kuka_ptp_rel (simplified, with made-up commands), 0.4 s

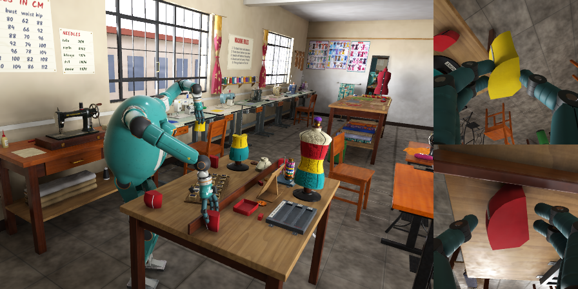R joints 74 87 -90 76 101 -51 -72, 492 -564 846, 21 -6 -98, 24 97 -1, 69, tips 0 -44 146, 12 43 147, -12 43 147. L joints 106 104 -74 142 107 -96 3, 287 332 1072, 8 19 -98, -54 83 11, 31, tips 0 24 145, 12 -21 146, -12 -27 147. Torso joints 474. Base. Camera 607 -1707 1492, -9 96 -27, 99 11 5

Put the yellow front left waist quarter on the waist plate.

R: GRIP(40.3)
R: SET_thumb({thumb_x 0.0, thumb_y 12.4, thumb_z 0.1})
R: SET_index({index_x 0.0, index_y -12.0, index_z 0.0})
R: SET_middle({middle_x 0.0, middle_y -12.0, middle_z 0.0})
L: GRIP(16.2)
